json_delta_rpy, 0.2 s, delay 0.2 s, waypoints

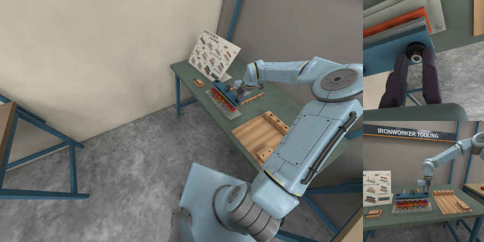R 618 63 150, -1 0 -100, -74 -68 1, 20. Camera 5 210 700, 51 20 -84, 36 -93 0

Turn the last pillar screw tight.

{"arm": {"position": {"x": 2.4, "y": -3.7, "z": 0.0}, "rotation": {"roll": 0.2, "pitch": 0.0, "yaw": 22.0}}}
